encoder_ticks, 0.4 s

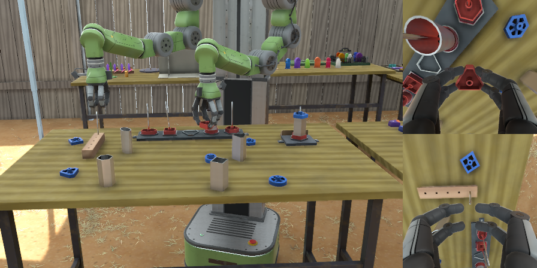R joints 24 1 72 33 131 134 -93, 518 -392 137, 0 0 -100, -94 -33 0, 17, tips 19 -17 130, 18 17 131, -18 17 131, -18 -17 131. L joints -30 -16 60 64 53 -139 -36, 427 -4 83, 0 0 -100, 50 86 1, 17, tips 19 16 146, 18 -17 146, -18 -31 146, -18 29 146. Torso joints 781. Base. Camera 1731 385 478, -91 -29 -31, -30 95 -2
2321,2056,2864,2427,3534,3570,994,17,19,-17,130,18,17,131,-18,17,131,-18,-17,131,1702,1868,2735,2779,2653,462,1634,17,19,16,146,18,-17,146,-18,-31,146,-18,29,146,781,0,0,2048

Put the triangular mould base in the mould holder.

2322,2057,2871,2423,3530,3577,989,18,19,-17,130,18,17,131,-18,17,131,-18,-17,131,1562,1887,2720,2766,2642,483,1661,2,19,-5,136,18,13,131,-18,1,136,-18,-1,135,776,0,0,2048
